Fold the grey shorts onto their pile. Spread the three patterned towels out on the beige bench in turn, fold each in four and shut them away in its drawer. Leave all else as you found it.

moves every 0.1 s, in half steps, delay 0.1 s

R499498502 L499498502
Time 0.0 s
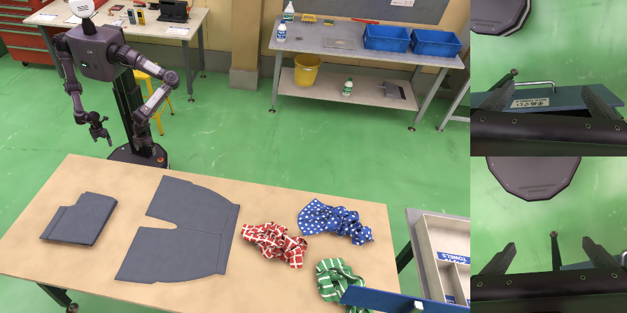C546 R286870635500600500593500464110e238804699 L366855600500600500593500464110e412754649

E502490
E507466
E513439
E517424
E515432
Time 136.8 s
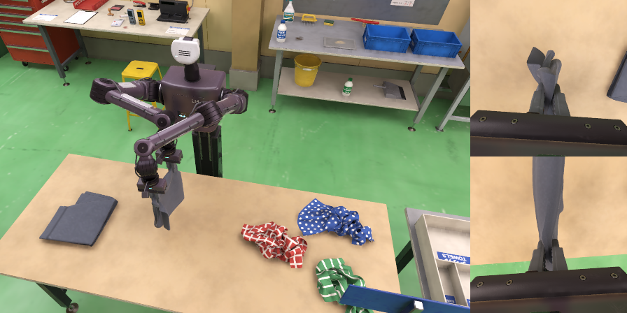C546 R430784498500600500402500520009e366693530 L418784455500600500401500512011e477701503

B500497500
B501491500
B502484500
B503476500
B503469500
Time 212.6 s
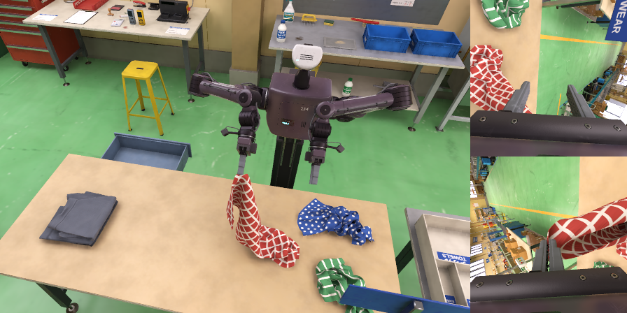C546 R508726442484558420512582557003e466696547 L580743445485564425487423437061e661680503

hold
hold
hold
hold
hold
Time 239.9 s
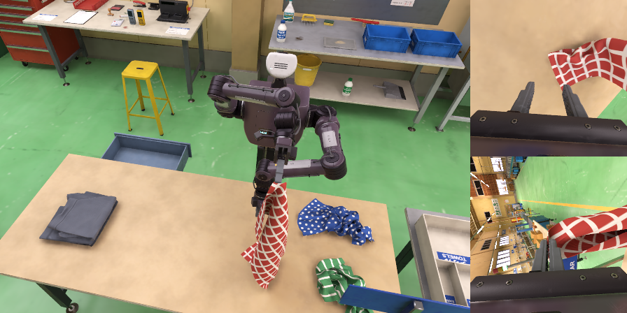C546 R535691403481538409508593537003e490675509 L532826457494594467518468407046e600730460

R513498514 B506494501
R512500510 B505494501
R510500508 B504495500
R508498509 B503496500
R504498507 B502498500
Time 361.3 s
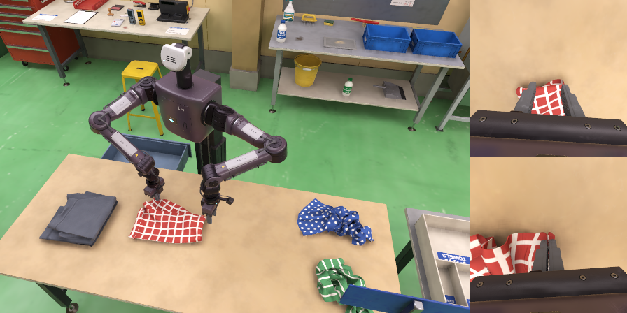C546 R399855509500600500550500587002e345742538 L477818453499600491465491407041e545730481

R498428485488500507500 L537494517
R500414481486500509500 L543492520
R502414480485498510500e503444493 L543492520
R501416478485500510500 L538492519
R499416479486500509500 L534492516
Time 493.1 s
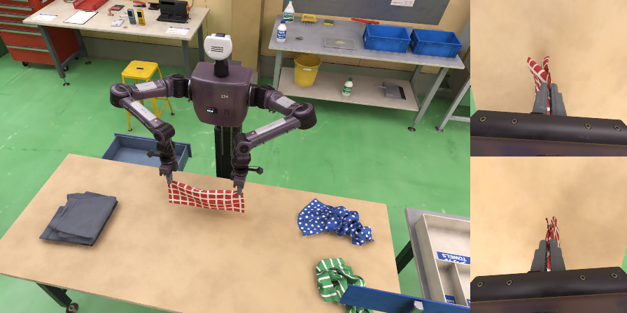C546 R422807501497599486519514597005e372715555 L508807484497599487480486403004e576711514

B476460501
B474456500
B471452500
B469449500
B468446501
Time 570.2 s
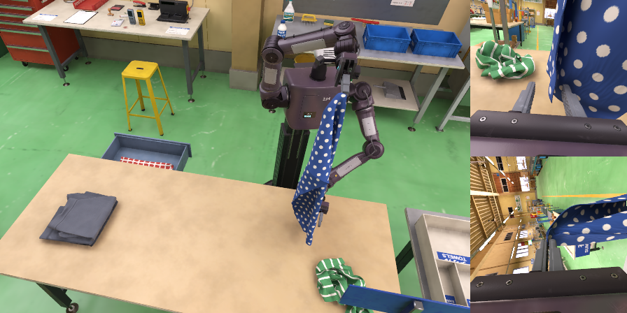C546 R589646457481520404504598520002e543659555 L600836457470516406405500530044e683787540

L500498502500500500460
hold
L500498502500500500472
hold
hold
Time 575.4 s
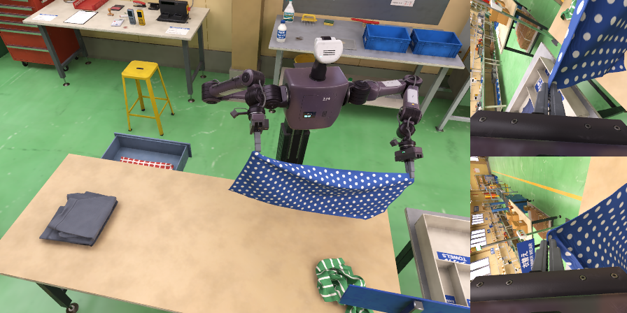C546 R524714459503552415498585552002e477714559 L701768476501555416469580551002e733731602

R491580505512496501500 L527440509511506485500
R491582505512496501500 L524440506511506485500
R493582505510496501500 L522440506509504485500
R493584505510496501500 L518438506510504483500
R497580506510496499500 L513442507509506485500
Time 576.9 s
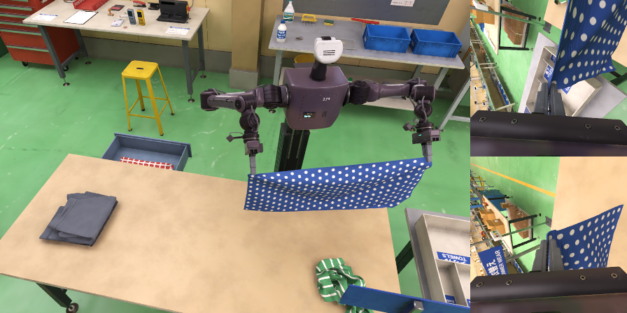C546 R522746460507564424494577564002e474729564 L709746478507565424488576564002e735729591

hold
hold
hold
hold
hold
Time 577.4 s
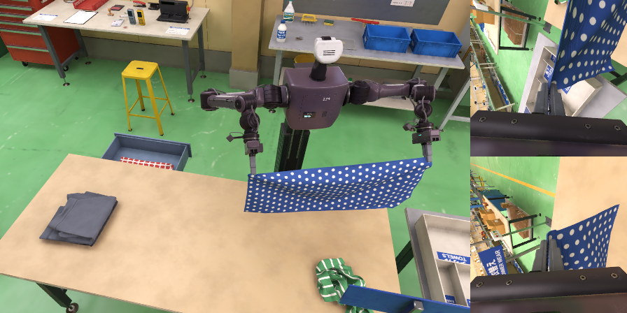C546 R522746460507564424494577564002e474729564 L709746478507565424488576564002e735729591

hold
hold
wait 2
B500499500
B500494498
B501486495
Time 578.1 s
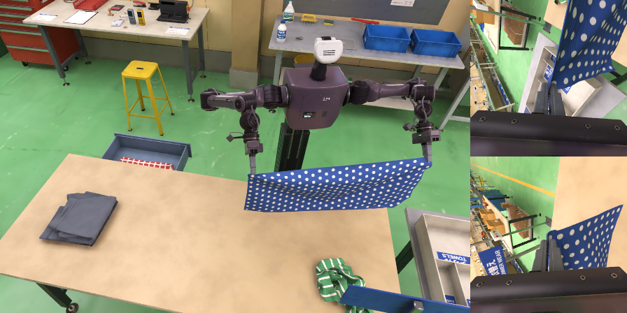C546 R522746460507564424494577564002e473729564 L709746477507565424488576564002e734729590

B501478491
L488494501 B501470488
B502462485
B502456483
B502450481
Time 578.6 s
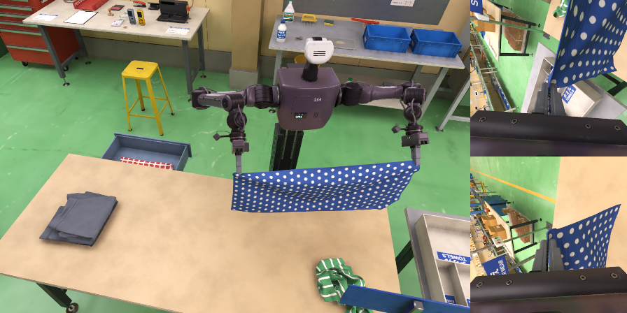C546 R504746461504564423497577564002e459730568 L692746472504565424491576564002e721729583

B502446480
B502442478
B502439477
B502438476
B502438476
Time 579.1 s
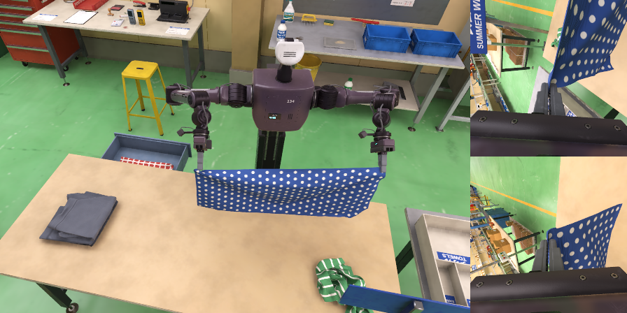C546 R458745467497564423502577564002e419729578 L646746461498565424497576565002e682729568

B502438476
B502440477
B502443478
B502447479
B502452481
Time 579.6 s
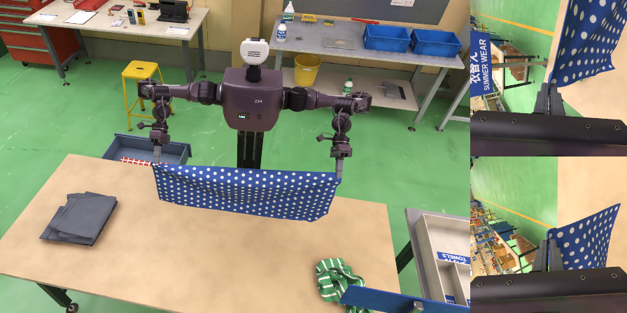C546 R413746477490564424508577564002e386729591 L599745454491565424503576565002e646729558

B502457484
B502464486
B501472489
B501480492
B501488496
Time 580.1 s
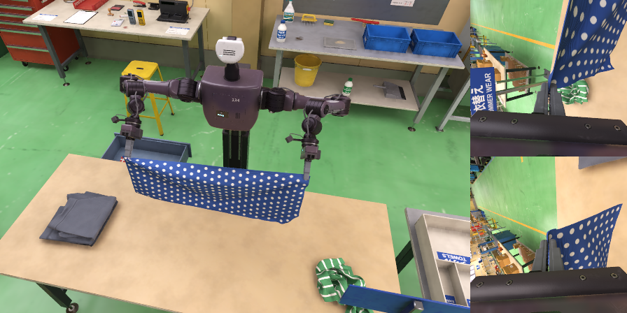C546 R387746485487564425512577563002e369729598 L572745452487565425506576564002e628729554

B501495498
hold
hold
hold
hold
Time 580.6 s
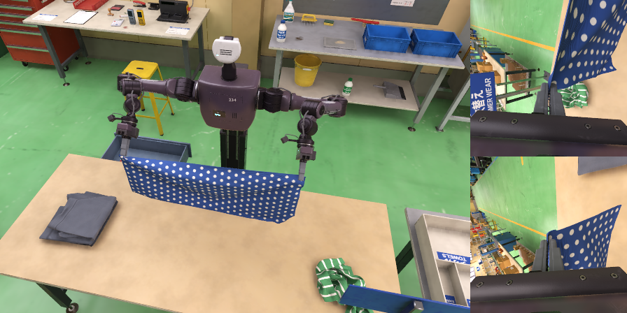C546 R384746486486564425512577563002e366729600 L569746451486565425506576565002e625729553

hold
hold
hold
hold
hold
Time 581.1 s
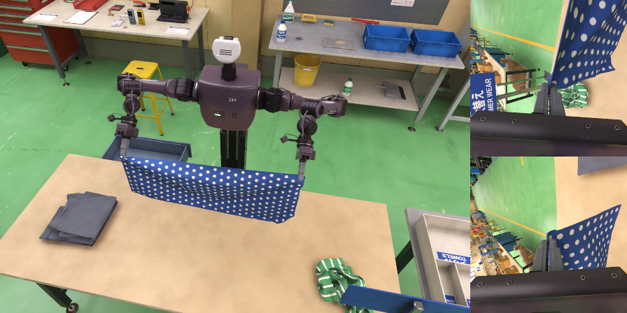C546 R384746486486564425512577563002e366729600 L569745452486565425506576564002e624729553

hold
R486502480 L489504474
R471508457502500500500 L477508445502500500500
R467514445504502499500 L475512433
R469516445 L477514433502500500500
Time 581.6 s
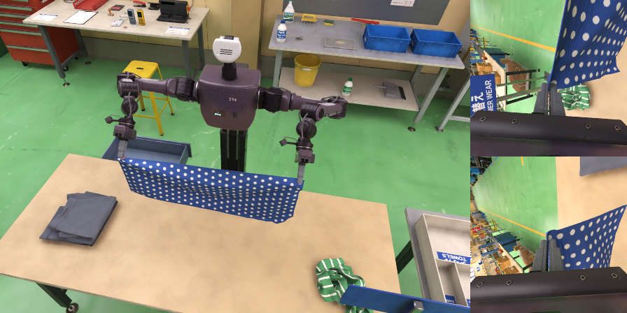C546 R380747480486565425512576564002e366725595 L566747444486565426506575565002e622728543

R472516450 L479516441
R475514454500500500500 L482514446500500502500
R477514453502502500500 L484516448
R477518452502502500500 L483518444500502500500
R480524449502500500500e508470458 L485522444502500500500
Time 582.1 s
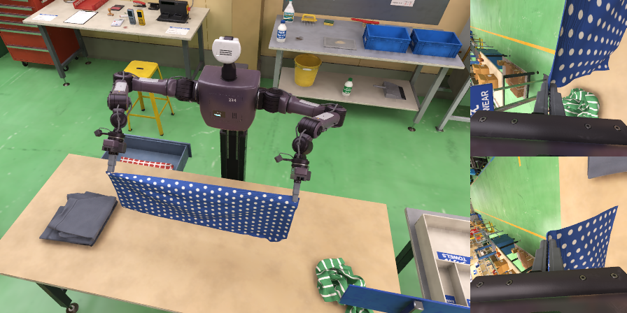C546 R373752464485567427513574565002e367718585 L560752426485567427506574566002e615727530

R482526448502500500500 L488526445502500500500
R482526448502502500500 L492528447502500498500
R484530450502502500500 L494530448502500498500e468498459
R489534451502500500500 L497534450502500500500
R489534455 L499530453502498500500
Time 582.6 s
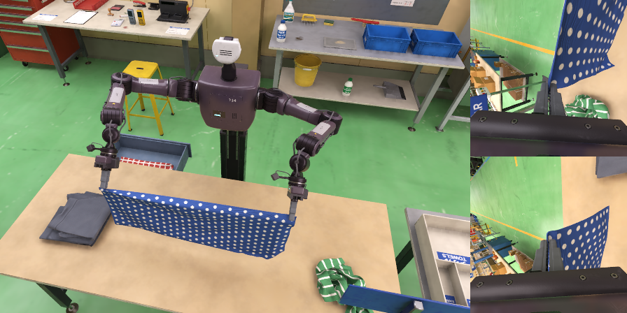C546 R368759450486569429514573567002e369714575 L556760412485569429507573568002e609728521

R493520473 L503520473
R497506494500502502500
hold
R498494511500502500500
Re503490493 L505496503500500500500
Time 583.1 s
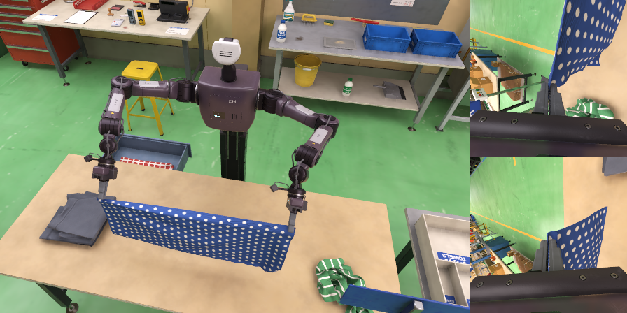C546 R367765443486569429513572568002e371713568 L555765405486569429507572569002e605728517

hold
hold
hold
hold
hold
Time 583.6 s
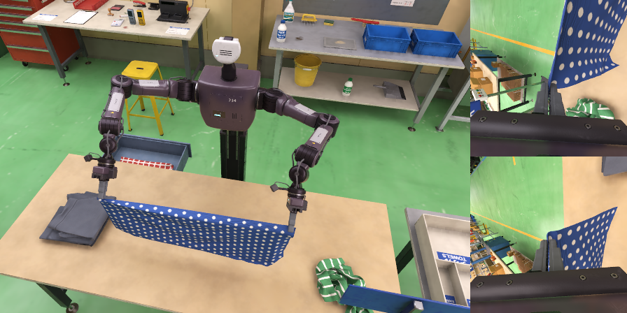C546 R367765443486570429514572568002e371712568 L555765405485569430507572569002e605728517

hold
hold
hold
hold
hold
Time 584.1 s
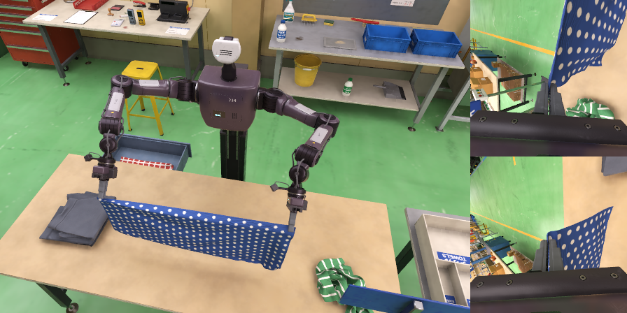C546 R367765443486569429514572568002e371712568 L555764405485569430507572569002e605728517

hold
hold
hold
hold
hold
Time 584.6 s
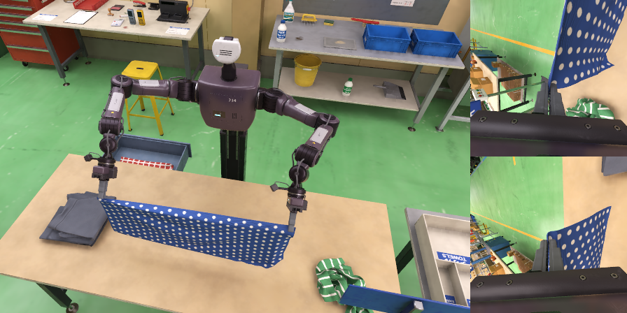C546 R367765443486569429514572568002e371712568 L555764405485569430507572569002e605728517

hold
hold
hold
hold
hold
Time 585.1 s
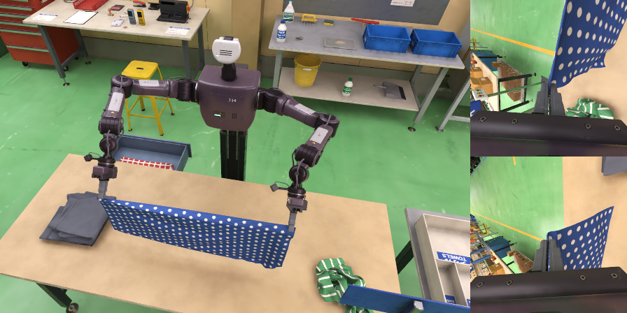C546 R367765443486569429514572568002e371712568 L555764405485569430507572569002e605728517

hold
hold
hold
hold
hold
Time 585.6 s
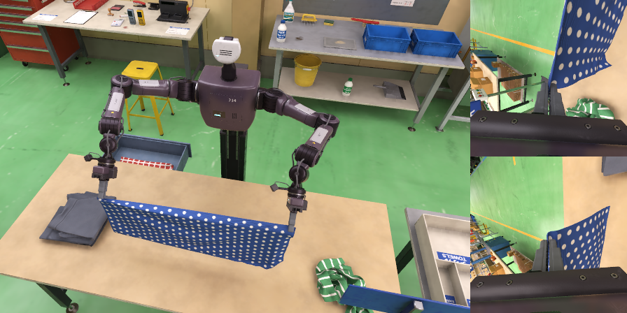C546 R367765443486569429514572568002e371712568 L555764405485569430507572569002e605728517

hold
hold
hold
hold
hold
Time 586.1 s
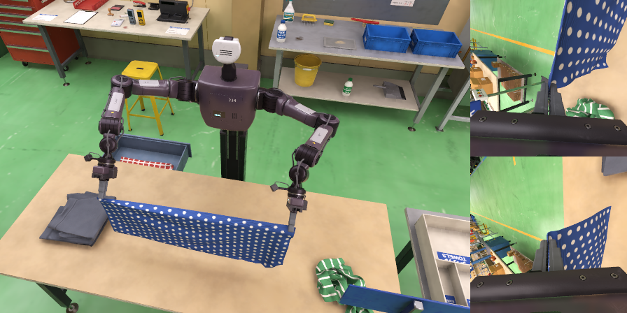C546 R367765443486569429514572568002e371712568 L555764405485569430507572569002e605728517

hold
hold
hold
hold
hold
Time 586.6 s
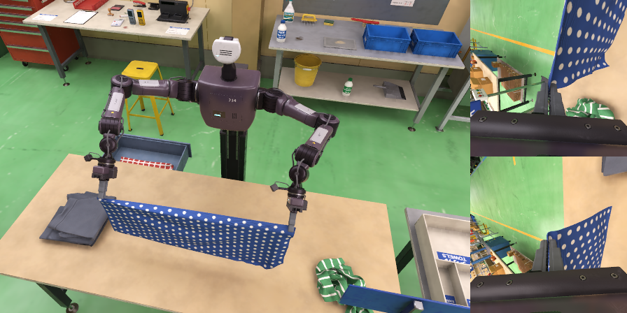C546 R367765443486569429514572568002e371712568 L555764405485569430507572569002e605728517

hold
hold
hold
hold
hold
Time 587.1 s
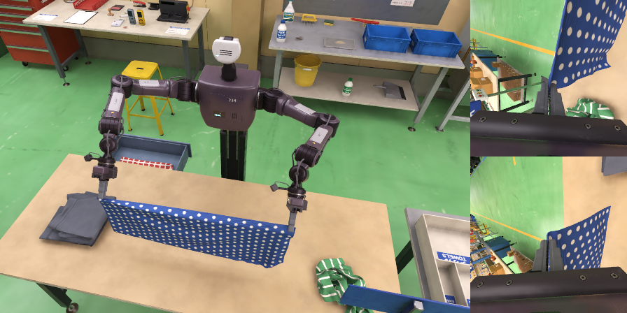C546 R367765443486569429514572568002e371712568 L555764405485569430507572569002e605728517

hold
hold
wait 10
Le495518493
Le492532491
Le492532491
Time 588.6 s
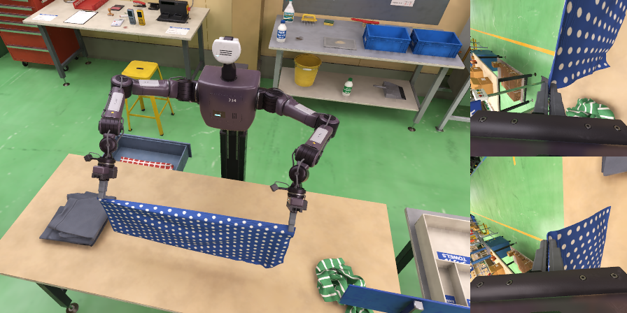C546 R367765443486569429514572568002e371712568 L555764405485569430507572569002e605731516

Le492534491
Le488534490
Le488534492
Le486530490
Le484530489
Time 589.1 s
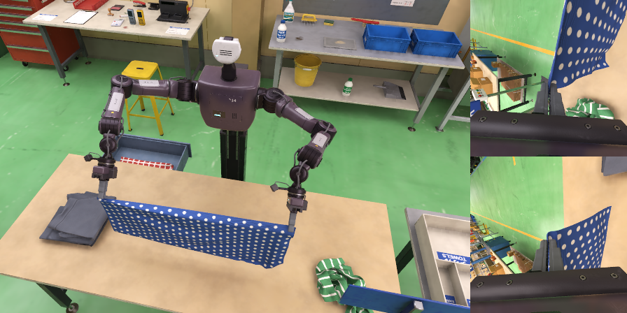C546 R367764443486569429514572568002e371712568 L555764405485569430507572569002e602740515

Le484532491
R500504508 L505504507
R501526518502502500500 L505524517502498500500
R501544528504502499500 L505540526504498499500
R504548532504500499500 L506546531504498499500
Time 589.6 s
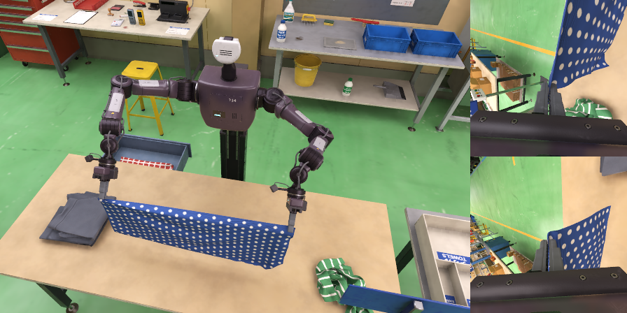C546 R368767444486570430514571569002e370713569 L555767406486570430507571570002e602744515

R504548534506500499500 L506546533504498501500
R505550538508502499500 L509546537506498499500
R506548542508502499500e492524514 L512546541508500499500
R509546545508500499500 L512546544510500498500
R509546549510500498500 L513546548510500498500
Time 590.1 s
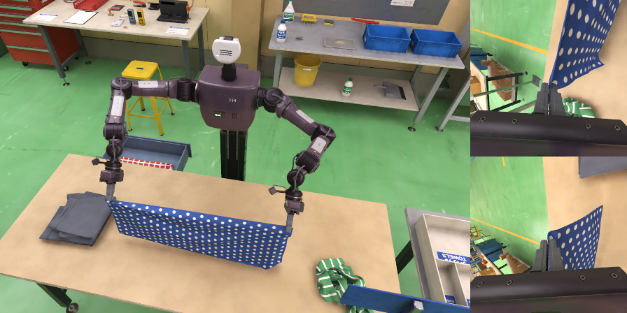C546 R369782454487575435515567573002e368720575 L557782416487575435506566575002e608748522

R507548550510502500500 L514546550510500498500
R509548549510500500500 L513546548508500499500
R509550549508500499500 L513548548507500497500
R507550550508500499500 L513548548508500499500
R510550551508500499500 L514550550508500499500
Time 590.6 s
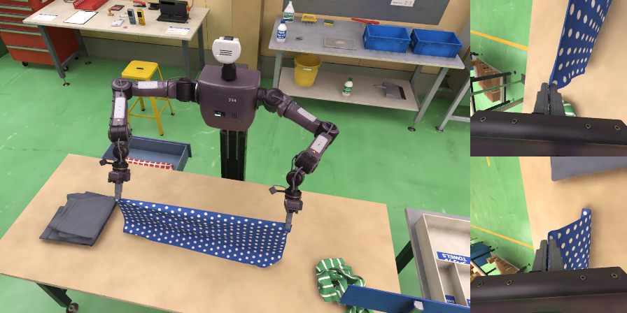C546 R372795465488580441516561578002e366724579 L559795427488579440507561579002e612748528

R510550551508502499500 L514550550508500499500
R508550551506502499500 L514550552508500499500
R510552551506500499500 L514550552508500499500
R510552553508500499500 L514550552506500497500
R508550555508500499500 L514550554506500497500
